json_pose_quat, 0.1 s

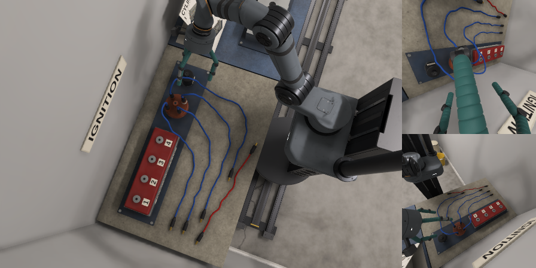R 581 14 1129, 6 51 -86, -64 68 36, 128. Base. Camera 386 404 2286, 7 -16 -98, -95 -32 -2
{"arm": {"position": [0.581, 0.014, 1.129], "rotation": [0.117, -0.323, 0.908, 0.241], "gripper": 0.128}, "base": [0.000, 0.000, 0.000]}

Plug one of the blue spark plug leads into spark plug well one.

{"arm": {"position": [0.580, 0.012, 1.130], "rotation": [0.118, -0.322, 0.908, 0.242]}, "base": [0.001, 0.039, 0.002]}
